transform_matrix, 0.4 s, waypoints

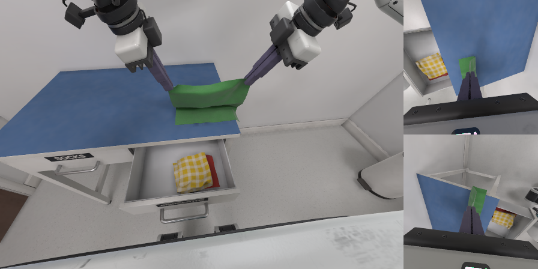R 516 -201 922, 34 32 -88, -93 0 -36, 2. L 517 46 922, 27 -24 -93, 96 0 28, 2. Base. Head -7 52. Camera 145 -9 1147, 62 -7 -78, -12 -99 0
right matrix: 0.115 -0.933 0.341 0.516 -0.946 0.002 0.323 -0.201 -0.302 -0.360 -0.883 0.922; gripper: 0.002
left matrix: 0.068 0.959 0.275 0.517 0.971 0.001 -0.241 0.046 -0.231 0.283 -0.931 0.922; gripper: 0.002
base: 0.000 0.000 0.000
head: -0.121 0.902

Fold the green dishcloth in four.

right matrix: 0.104 -0.946 0.306 0.503 -0.948 -0.001 0.319 -0.201 -0.301 -0.323 -0.897 0.962; gripper: 0.003
left matrix: 0.047 0.975 0.218 0.505 0.977 0.000 -0.211 0.046 -0.206 0.223 -0.953 0.963; gripper: 0.003
